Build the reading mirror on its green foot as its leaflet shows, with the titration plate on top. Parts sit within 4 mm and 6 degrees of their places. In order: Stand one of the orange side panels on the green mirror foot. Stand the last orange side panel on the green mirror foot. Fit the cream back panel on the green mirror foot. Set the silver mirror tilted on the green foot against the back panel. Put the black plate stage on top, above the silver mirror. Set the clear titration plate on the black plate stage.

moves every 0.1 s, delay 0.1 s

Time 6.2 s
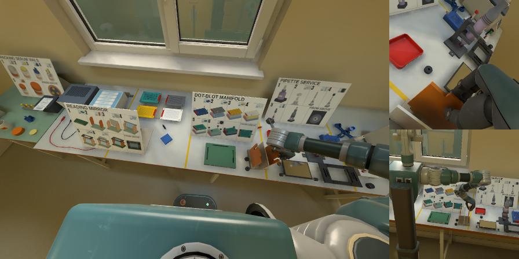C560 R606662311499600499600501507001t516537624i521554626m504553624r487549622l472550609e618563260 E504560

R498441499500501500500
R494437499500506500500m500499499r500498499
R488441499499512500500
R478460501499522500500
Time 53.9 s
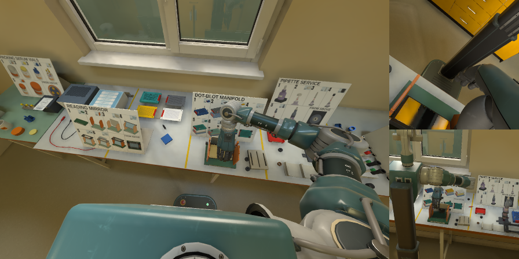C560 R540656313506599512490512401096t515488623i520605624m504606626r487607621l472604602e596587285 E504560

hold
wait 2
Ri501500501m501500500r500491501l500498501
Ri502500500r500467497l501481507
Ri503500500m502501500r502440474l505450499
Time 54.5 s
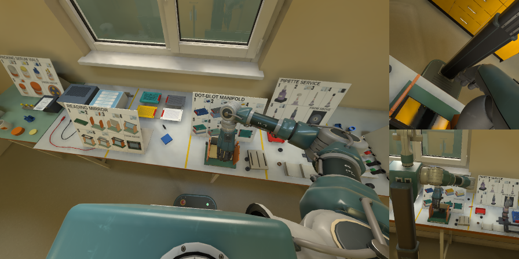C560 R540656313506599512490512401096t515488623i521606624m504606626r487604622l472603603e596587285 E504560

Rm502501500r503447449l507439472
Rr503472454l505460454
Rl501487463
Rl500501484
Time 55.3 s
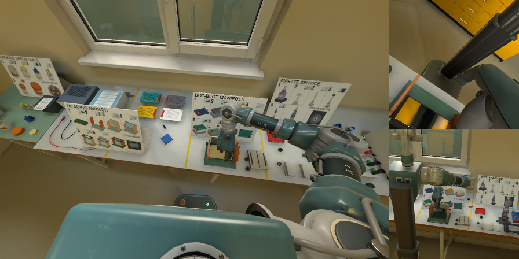C560 R540656313506599512490512401096t515488623i523602625m506606626r490540566l479539560e596587285 E504560

hold
Rt500504501i500501500m500499500
R507499498500498500500t500512502i500495500m500493500
R518499497500495500500t500517502i500490500m500488500
R534500494499490500500t500514501i500490500m500489500
R546500492498486499500t500510500i500490500m500489500
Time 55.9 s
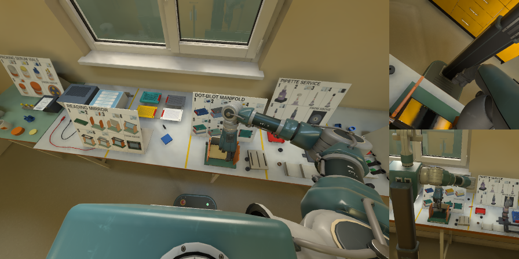C560 R544656312506599512493512401083t515499625i523596626m506599626r490540566l479539560e598586284 E504560

R556500490498483499500t500503500i500491500m500488500
R561500490498482499500t500504500i500497500m500495500
R564500489498481499500i501497500m500495500
R564499490498480499500i501500500m500499500r500500499
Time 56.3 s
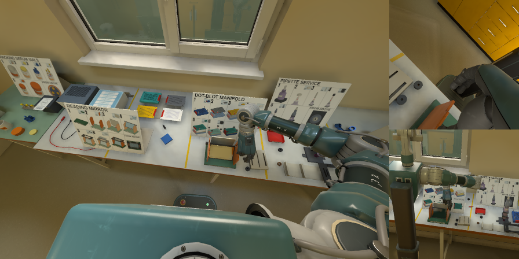C560 R565657309504599511515510402062t515508625i523585626m506586626r490540566l479539560e607580275 E504560

R564499489498480499500t500498500i500501500
R564499490498480498500t500499500i500500499m500499500
R563500490499481498500t500505499i499497499m500496499l500500499
R563500490499481499500t500498500i500500499m500499500l501500500
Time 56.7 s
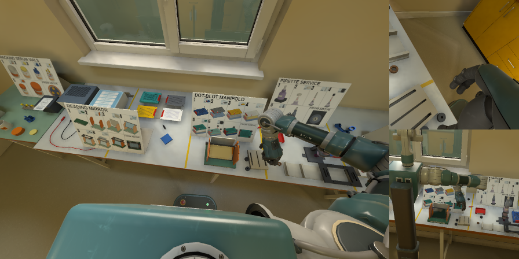C560 R591656305502600509541507409061t515509625i524585626m506585626r490540566l479539560e615573263 E504560

R563499489498481499500t500500499i500499500l500500501
R564499489498480499500t500499500r500500501l500500501
R563499489498480499500
R564500489498480499500
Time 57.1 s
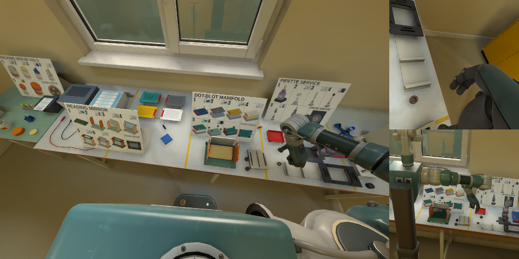C560 R621656300500600506567505426058t515510624i524583625m506583626r490540566l479539560e621564248 E504560

R563500490498480498500
R563499490499481498500
R563499490499481499500
R564500489499480499500
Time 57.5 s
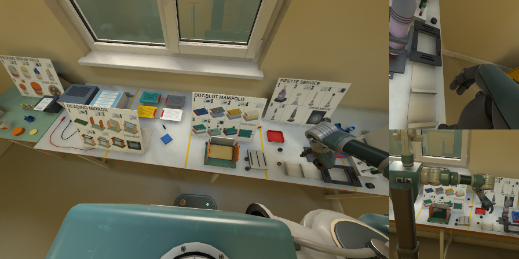C560 R644657297500600504583502444058t515511624i524583625m506583626r490540566l479539560e622561241 E504560

R563505490498480499500
R561510490499481499500
R554520492499483499500
R545528493499486499500e496516519
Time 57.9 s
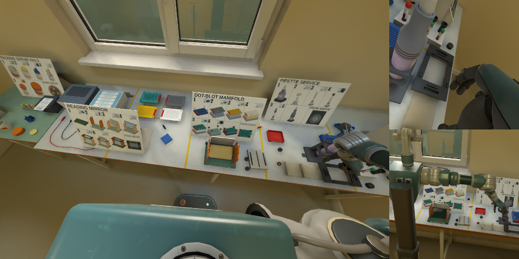C560 R670658292500600501595500469058t515511624i524583625m506583626r490540566l479539560e623559238 E504560

R531537496500489499500
R521540498501493499500
R509539499500496499500
R502530500
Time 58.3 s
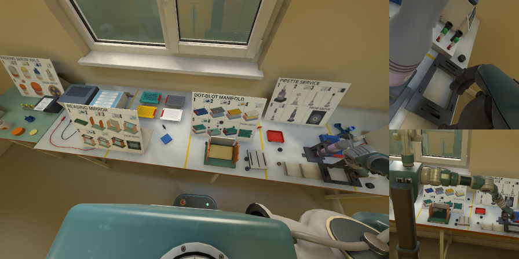C560 R686674289500600500599500485058t515511624i524583625m506583626r490540566l479539560e619571248 E504560

R498518500
hold
R498501499
hold
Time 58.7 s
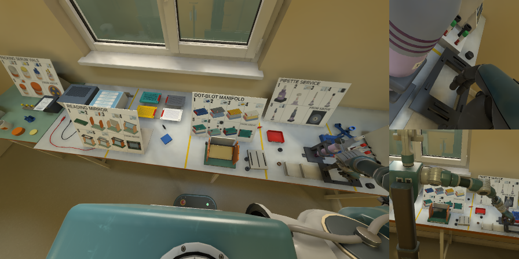C560 R687681289501600500599499486058t515511624i524583625m506583626r490540566l479539560e618575251 E504560

hold
hold
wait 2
R497497499
R496497499
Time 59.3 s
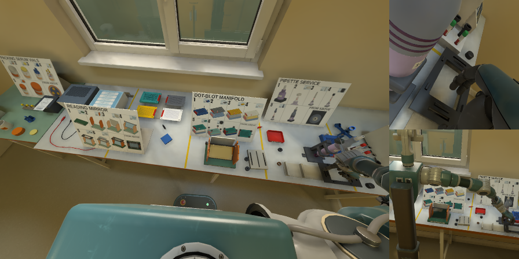C560 R687681290501600500599499486058t515511624i524583625m506583626r490540566l479539560e618575251 E504560

hold
hold
hold
R499507497
R500516496500500501500
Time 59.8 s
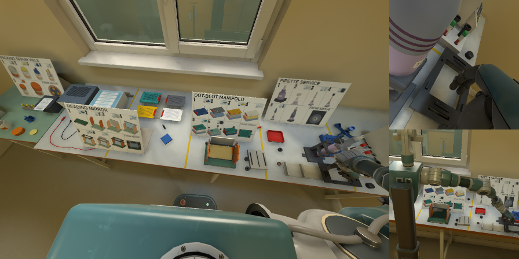C560 R686681290501600500599499486058t515511624i524583625m506583626r490540566l479539560e618576251 E504560

R499521496
R499519497t500503500i500497501m500497500
R497517497t500505500i500495501m500495500
R497514498i500495500m500495500
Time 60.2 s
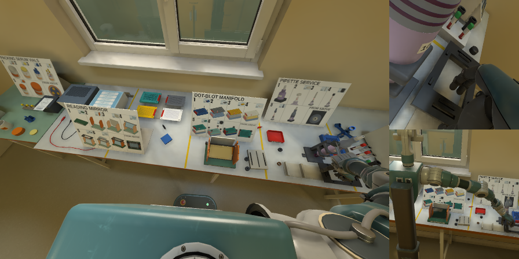C560 R687688289500600500599500486057t515511624i524582625m506583626r490540566l479539560e614583254 E504560

R497507499t500504500i500495500m500494500
Rt500504500i500494500m500494500
R497498498t500504500i500495500m500494500
Rt500504500i500494500m500494500
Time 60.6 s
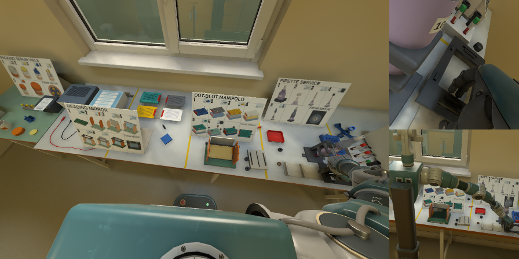C560 R687693289500600500599500486044t515517625i524575626m506575626r490540566l479539560e611588257 E504560

Rt500504500i500494500m500494500
Rt500499500i500494500m500499500
Rt500507499i500497499m500497499r500501499l500500499
Rt501516497i499495498m500494497r500500497l500500497
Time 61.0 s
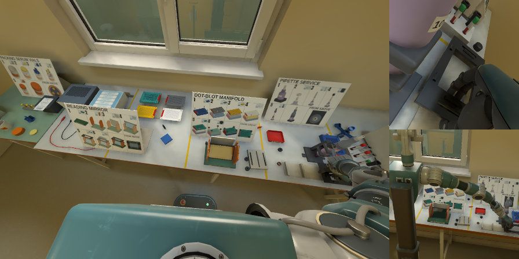C560 R687693289500600500599500486037t515518625i524570626m506570626r490540566l479539560e611588257 E504560

Rt502523494i499492497m500491496l501500497
Rt502521495r500500497
Rt501521495i499489498m500489497r500500497l501501497
Rr500500497
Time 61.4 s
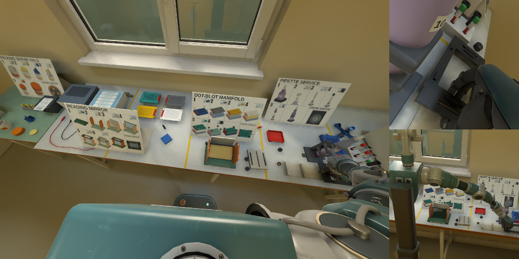C560 R687693289500600500599500486035t515521624i524570625m506570625r490540563l479539557e611588257 E504560

Rm499489497r500500497l500500498
R497496498r500500497l500500498
hold
Rr500501498l500501498
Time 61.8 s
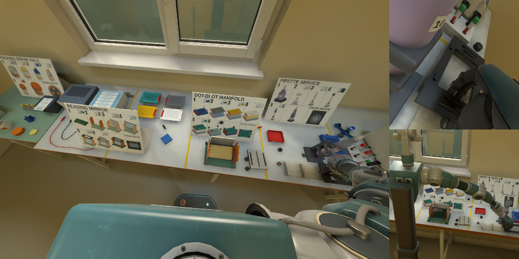C560 R687693289500600500599500486035t515520624i524570626m506570625r490540560l479540554e611588256 E504560

R497498499
hold
R497492499t502520495r499501499l500501499
R497482499
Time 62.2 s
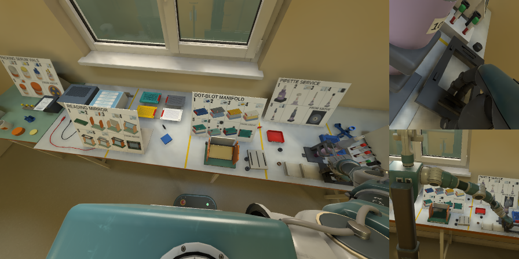C560 R687692289500600500599500486035t515520624i524570626m506570625r490541558l479541552e612587256 E504560

R498470498
R498461498r500501499l500500499
R495452498500502500500
R488442500500506500500
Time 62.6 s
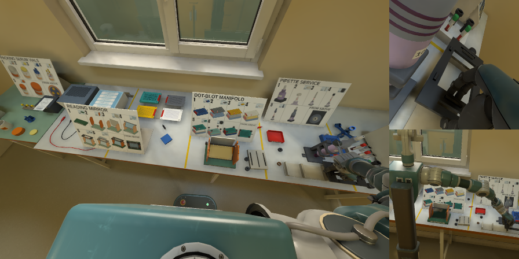C560 R687680289500600500599500486035t515521624i524570626m506570626r490542556l478542551e619572248 E504560

R476441503500514500500
R462449506500524500500
R451463509500531500500
R446476510500534500500
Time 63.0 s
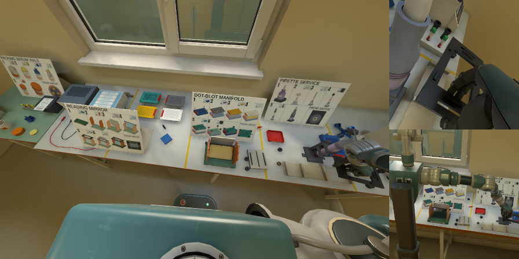C560 R678661290500600500595500468035t515521624i524570626m506570626r490542556l478542551e622561241 E504560

R444487511499535501500
R443495510499536501500
R443499510499536501500
R443500509500536501500e494510527
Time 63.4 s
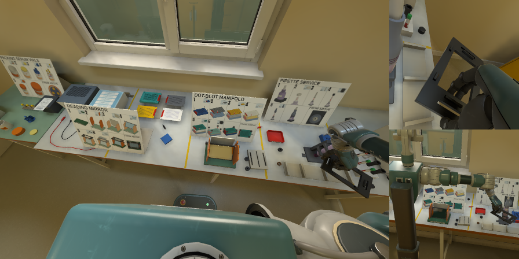C560 R654654295501600500564500423035t515521624i524570626m506570626r490542556l478542551e621563247 E504560

R443500509500536501500
R443500509500536500500
R442501509499536501500
R443501510499537501500
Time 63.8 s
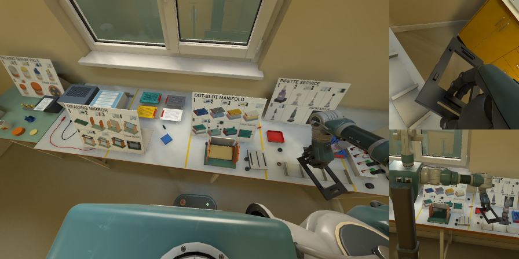C560 R635654298501600501526501403035t515521624i524570626m506570626r490542556l478542551e620566253 E504560

R443501510499537501500
R443501509500536501500
R443501509500536501500
R443500509500536501500
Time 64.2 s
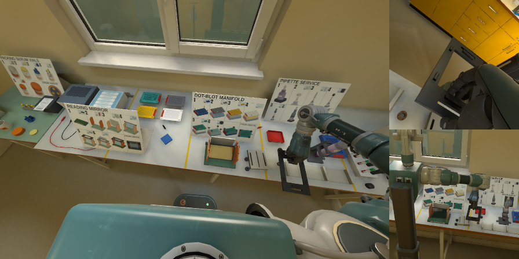C560 R611655303501600500470501404035t515521624i524570626m506570626r490542556l478542551e618570258 E504560

R442500510500537501500e499503503
R442501510500537502500
R443500510500537502500
R443500510500536502500
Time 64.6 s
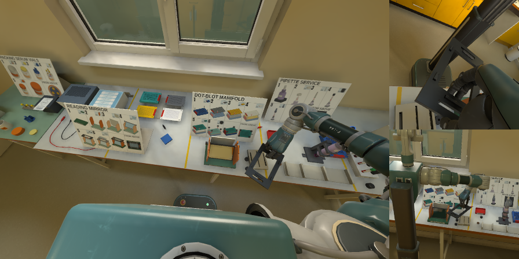C560 R589654307501600500428501431035t515521624i524570626m506570626r490542556l478542551e618570258 E504560

R443501509500536501500
R443502510500537501500
R443503510500537501500
R444505510500536502500
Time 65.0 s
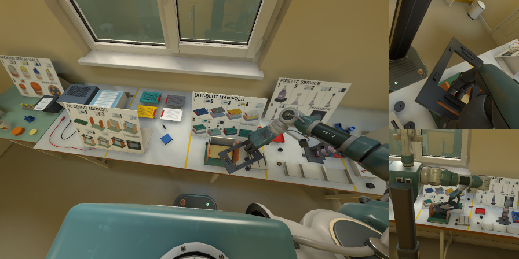C560 R570654311501600500405501467035t515521624i524570626m506570626r490542556l478542551e618571256 E504560

R452507508500530502500
R465510505500522502500
R479509503501513501500
R490506501
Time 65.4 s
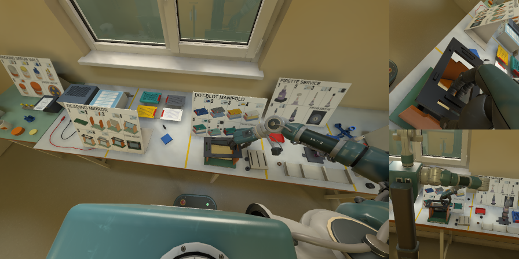C560 R551657315500600499401500510035t515521624i524570626m506570626r490542556l478542551e617574258 E504560

R496501500500502500500
R498500499500501501500
hold
hold
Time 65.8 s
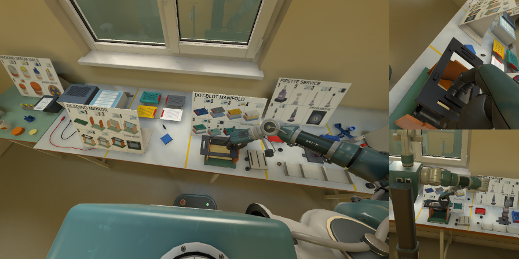C560 R550658315499600500401500514035t515521624i524570626m506570626r490542556l478542551e617574258 E504560

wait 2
Rt502520496i498488497m500489496r500501499
R499501499
R500501500
hold
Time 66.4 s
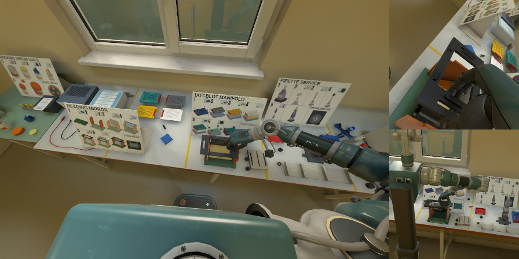C560 R550659315499600500401499514035t516520624i523570626m506570626r490543556l478542551e617575258 E504560

hold
hold
R506501498503500502500
R514504497507500503500
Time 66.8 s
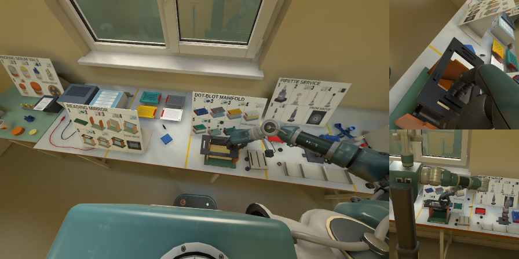C560 R550659316499600500401499513035t516520624i523570626m506570626r490543556l478542551e617575257 E504560

R519505496508500504500
R517504496507500504500
R509503498504500503500
R502503498502500502500
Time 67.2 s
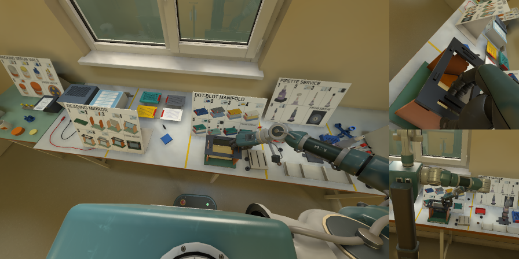C560 R556661315495599509401494513035t516520624i523570626m506570626r490543556l478542551e619573252 E504560

R498503499501500502500
R499504499500500502500
R499504501499500502500
R499503502498499502500
